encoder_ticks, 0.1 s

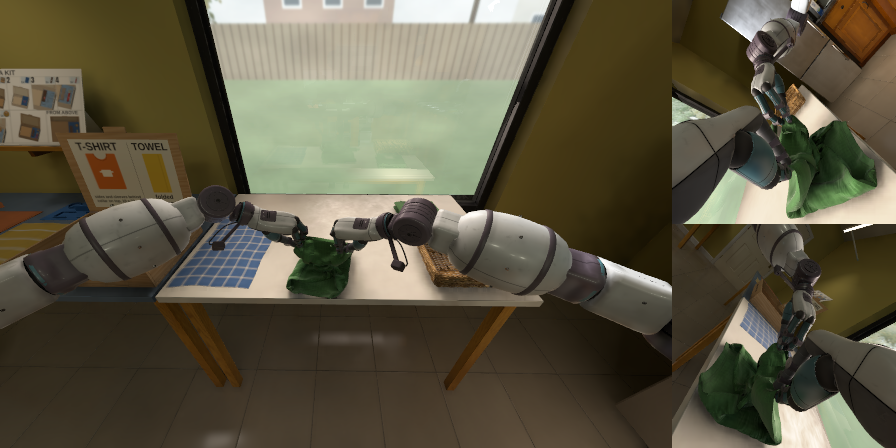R joints 94 48 -73 112 65 -36 -14, 746 -21 139, 45 18 -88, 24 92 31, 0, tips 20 46 154, 32 61 155, 5 63 155. L joints 94 53 -69 99 112 -44 -69, 770 123 136, 37 -29 -88, 4 95 -30, 0, tips 19 -46 154, 26 -64 155, 6 -60 153. Torso joints 413. Base. Head 0 35. Camera 228 0 583, 82 0 -57, 0 -100 0
3120,2592,1223,3320,2787,1637,1885,0,20,46,154,32,61,155,5,63,155,3117,2649,1264,3169,3321,1546,1260,0,19,-46,154,26,-64,155,6,-60,153,413,0,0,2048,2048,2445

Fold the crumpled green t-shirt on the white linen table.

3121,2589,1220,3310,2798,1640,1874,0,24,76,143,28,43,146,7,54,150,3117,2642,1263,3157,3323,1542,1256,0,24,-74,143,29,-43,146,7,-54,150,413,-12,2,2049,2047,2445
